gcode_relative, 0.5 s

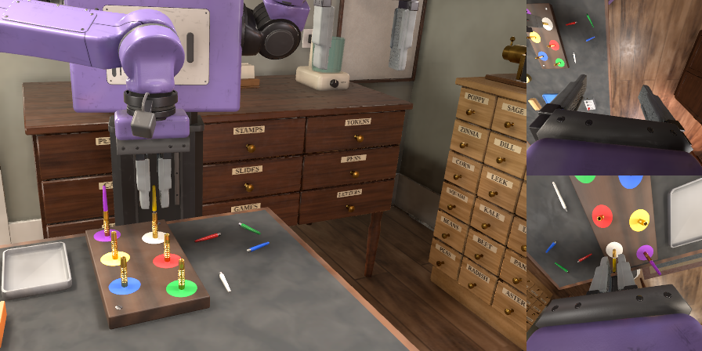R 482 -22 882, 0 0 -100, 6 -100 0, 16. L 550 237 1091, 0 0 -100, 0 100 0, 94. Camera 1166 -35 1179, -91 23 -36, 22 97 5

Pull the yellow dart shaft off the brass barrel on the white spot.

T1 G91 G1 X0.1 Y0.0 Z0.3 A-0.2 B0.1 C-64.3 S16.1
